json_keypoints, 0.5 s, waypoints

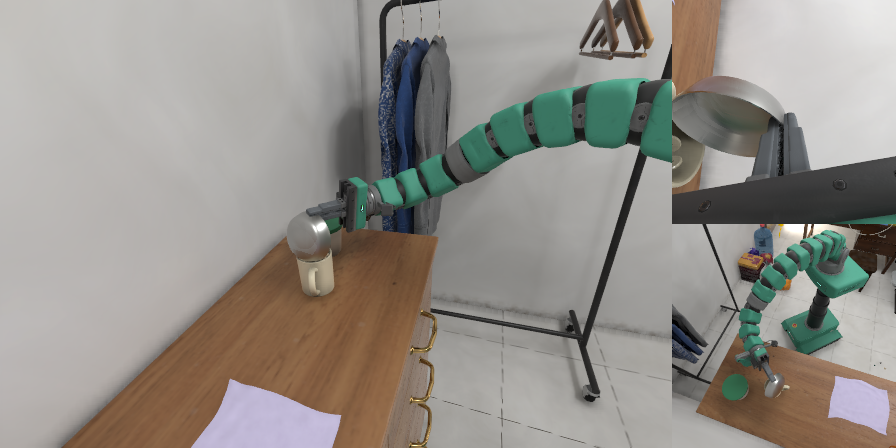R 665 503 192, -7 100 3, -13 -4 99, 3. Camera 31 692 484, 84 -32 -44, -39 -92 -8
{"arm": {"points": [672.9, 383.6, 188.0, 666.2, 503.7, 180.6, 663.2, 502.8, 202.9]}}

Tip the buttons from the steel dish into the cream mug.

{"arm": {"points": [677.5, 375.7, 174.4, 671.0, 495.9, 179.0, 669.3, 493.4, 198.8]}}
